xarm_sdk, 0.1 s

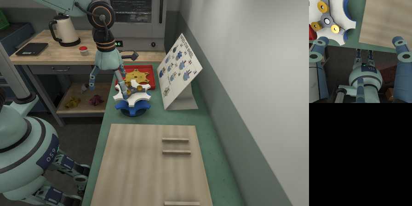R 388 138 252, 0 -1 -100, -33 -94 1, 142, tips 0 -82 146, 71 41 147, -70 41 146. Base. Camera 539 -347 631, 2 72 -70, 100 0 3
arm.set_servo_cartesian([388.4, 138.4, 252.4, 179.5, -0.2, -19.4])
arm.set_gripper_position(850)
arm.move_thumb(0.0, -81.9, 146.2)
arm.move_index(71.5, 41.2, 146.6)
arm.move_middle(-70.3, 40.5, 146.4)
base.move(0.0, 0.0, 0.0)

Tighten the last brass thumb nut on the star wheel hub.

finish()
